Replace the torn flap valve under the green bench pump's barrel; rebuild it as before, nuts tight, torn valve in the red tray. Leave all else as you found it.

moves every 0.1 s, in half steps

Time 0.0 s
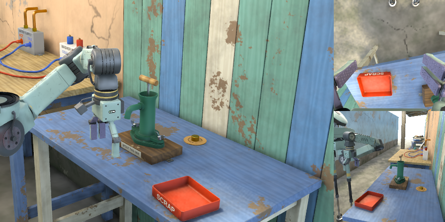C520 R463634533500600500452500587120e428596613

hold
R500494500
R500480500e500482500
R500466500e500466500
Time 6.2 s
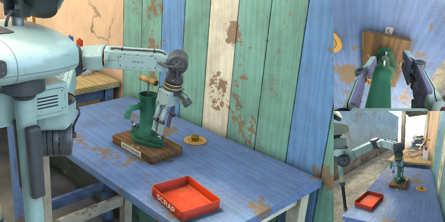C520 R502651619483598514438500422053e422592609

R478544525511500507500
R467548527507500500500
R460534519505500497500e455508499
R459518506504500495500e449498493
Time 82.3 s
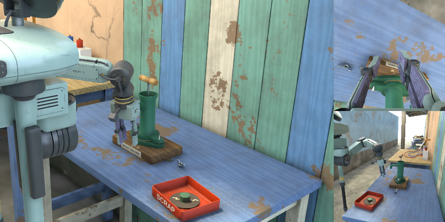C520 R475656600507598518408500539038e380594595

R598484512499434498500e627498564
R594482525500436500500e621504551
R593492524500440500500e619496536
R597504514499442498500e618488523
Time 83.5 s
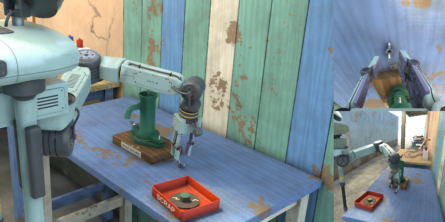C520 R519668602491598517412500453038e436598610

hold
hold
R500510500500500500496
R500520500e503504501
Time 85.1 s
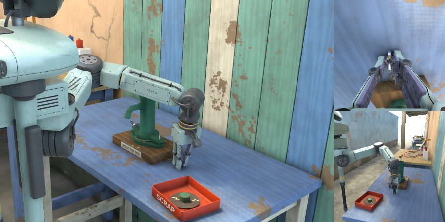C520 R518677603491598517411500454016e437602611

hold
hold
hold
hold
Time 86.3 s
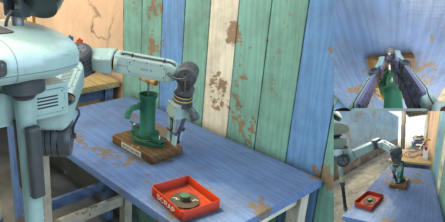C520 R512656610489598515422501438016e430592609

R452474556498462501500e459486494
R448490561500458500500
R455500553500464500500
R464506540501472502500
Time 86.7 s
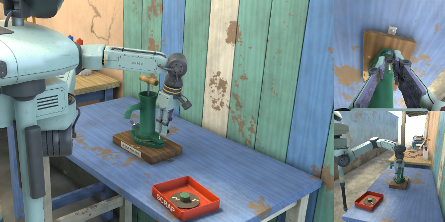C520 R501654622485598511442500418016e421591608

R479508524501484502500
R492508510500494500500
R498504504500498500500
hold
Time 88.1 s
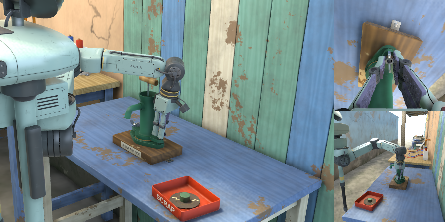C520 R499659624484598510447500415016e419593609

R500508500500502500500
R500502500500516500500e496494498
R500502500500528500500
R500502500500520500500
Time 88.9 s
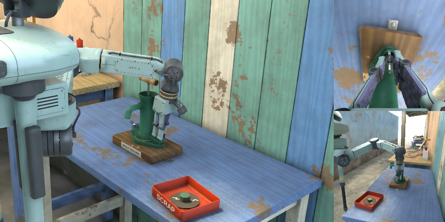C520 R499660624486598512436500423017e418593608

R500502500500500500500
hold
hold
hold
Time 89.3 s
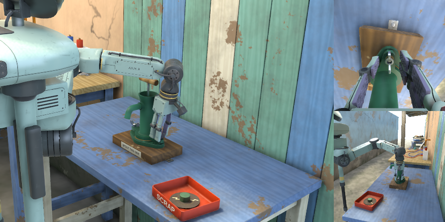C520 R499660624486598512436500423047e418593609

hold
hold
R501500495503500501500
R512500474511496503500
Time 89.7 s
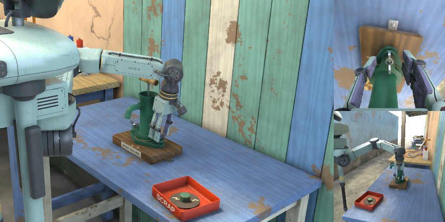C520 R499660624486598513436501423053e418593608

R521498453517492506500
R505500450514494503500e513494499
R483500459506498499500e480516505
R468502461502500496500e464516503
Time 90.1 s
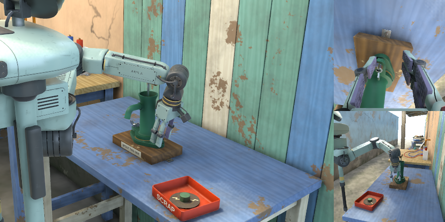C520 R500660614484596522439507421053e421592608

R462502467
R447500501502500499500
R438500541
R461500560
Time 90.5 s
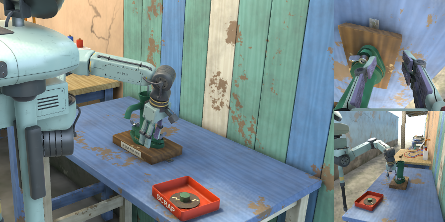C520 R490660614485596523438510422053e409594607

R495502559e496504500
R531502552e530502508
R551500535e551504511
R562500491e563504512
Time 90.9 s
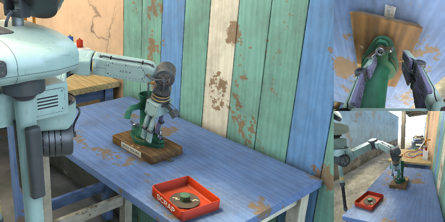C520 R492660624485596523439509422053e413595608

R560500444e560496506
R516500421e518490499
R464502428e470488492
R432500480e433494489
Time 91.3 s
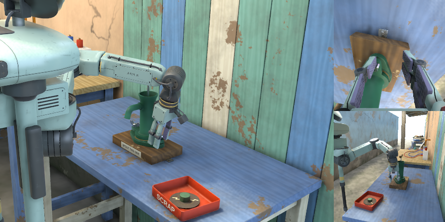C520 R497661612485596523439509422053e417593608

R431500532e427500487
R459500560
R494502560
R529502548
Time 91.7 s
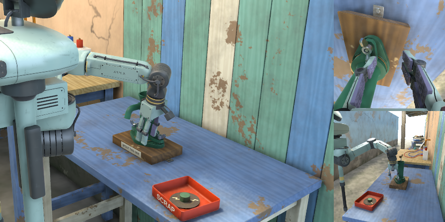C520 R489661621485596523438509422053e408594607

R550500533
R564500490
R561502445e561494505
R515500424e520486498
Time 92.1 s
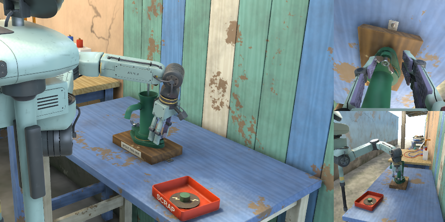C520 R500661620485596523439509421053e420595609

R462500427e470486492
R431500478e436496489
R432500534e427502487
R459500560
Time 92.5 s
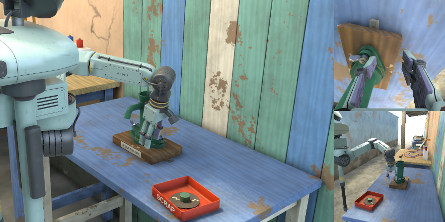C520 R490661615485596523438509422053e409594607

R497500558
R531502549
R550502533
R561502489e562498510
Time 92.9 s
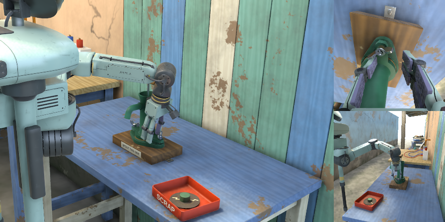C520 R494661625485596522439509422053e413596609

R558500445e559492505
R515500424e518490499
R464500428e470488492
R432500480e436494489
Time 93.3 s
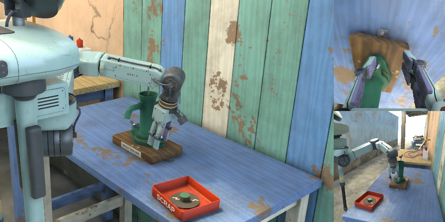C520 R497661612485596523439509422053e417594609

R432500534498500501500e428504489
R460500559495500503500e465510495
R498498559492500507500e509508504
R532498551492500510500e551504511
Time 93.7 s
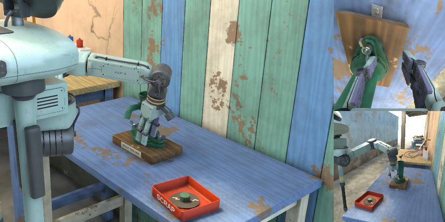C520 R489661621483596520438505422052e409595608

R551498535493498509500
R560498495
R559498458501500502500
R537498452
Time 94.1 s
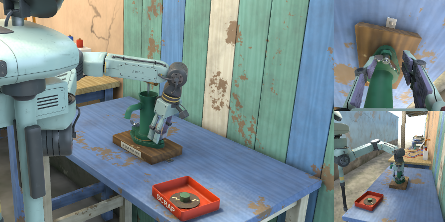C520 R500660621478596517439500421053e423596610

R509500464
R496500481
hold
hold
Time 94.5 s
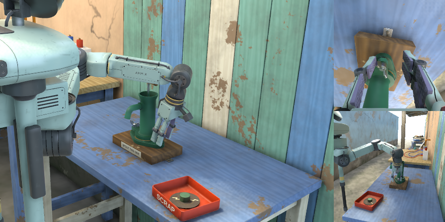C520 R502660617479596518439501421054e425596610

R492500486
R485500479e489492497
R484500477e488490495
R482498478497500502500
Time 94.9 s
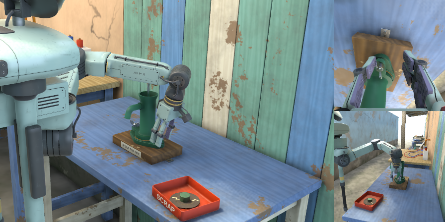C520 R501660616480596519438502421056e423595609

R484498481
R486498485498500504506
hold
hold
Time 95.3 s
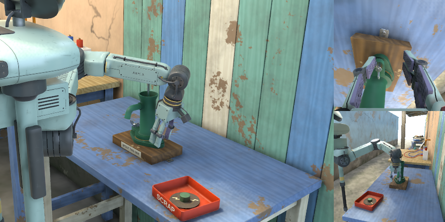C520 R501660615480596519437502422056e423595609

hold
hold
R493494488
R499488491
R508470490497498502500
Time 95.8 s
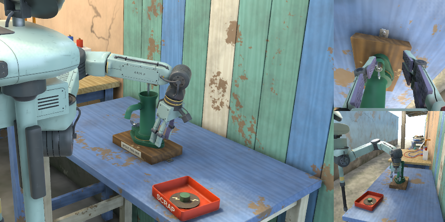C520 R501660615478596517438500421054e424595609

R518450487498500501535
R520432472
R517428458
R516428444e519456482
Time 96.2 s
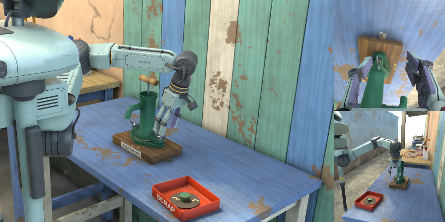C520 R505645608478596517438500422073e428590607

R514426434e520452479
R511430433
R512436437
R507452454
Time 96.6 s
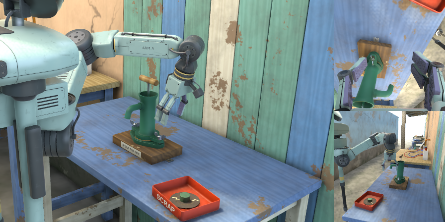C520 R508630594479596517438500422089e432580603

R506470471
R503488489
R501498497
hold
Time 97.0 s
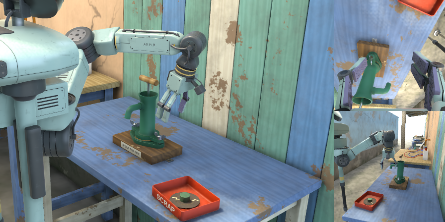C520 R508628591478596517438500422089e434578602

R500500500
hold
hold
hold
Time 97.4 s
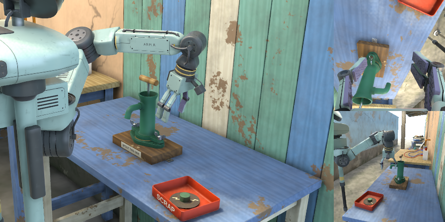C520 R508628591478596517438500422089e434578602

hold
hold
hold
hold
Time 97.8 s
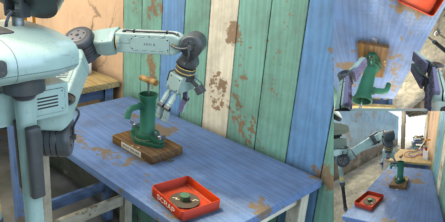C520 R508628591478596517438500422089e434578602

done
